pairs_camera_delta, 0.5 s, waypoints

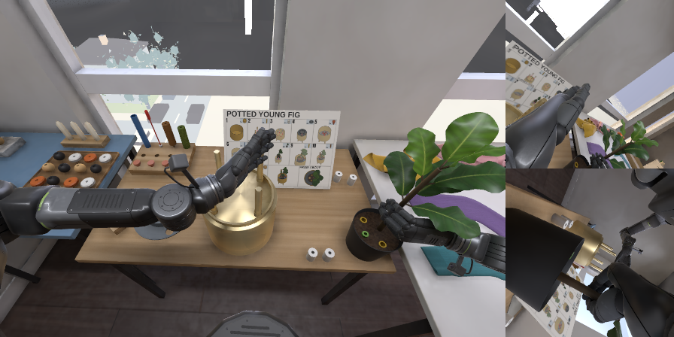R 366 111 582, -33 -57 75, -94 25 -23, 0, tips 10 45 121, 20 51 124, 3 54 126, -12 45 120, -27 53 109. L 60 -7 436, 100 4 -5, -7 74 -67, 30, tips 55 -104 74, 26 -144 97, 5 -153 102, -17 -145 98, -40 -123 85. Base. Head 3 46. Camera 684, 0 -67 -74

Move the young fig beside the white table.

R: position x=+7 y=+18 z=-15 rotation rx=+0.0 ry=+0.1 rz=+0.0 grip=+38 thumb thumb_x=+5 thumb_y=-28 thumb_z=+3 index index_x=+0 index_y=+23 index_z=+1 middle middle_x=+1 middle_y=+17 middle_z=-1 ring ring_x=+0 ring_y=+25 ring_z=+2 little little_x=-1 little_y=+21 little_z=+1 | L: position x=+0 y=+0 z=+0 grip=-1 middle middle_x=+0 middle_y=+0 middle_z=+0 ring ring_x=+0 ring_y=+0 ring_z=+0 little little_x=+0 little_y=+0 little_z=+0 | base forward=+0 left=+0 turn_left=+0.0
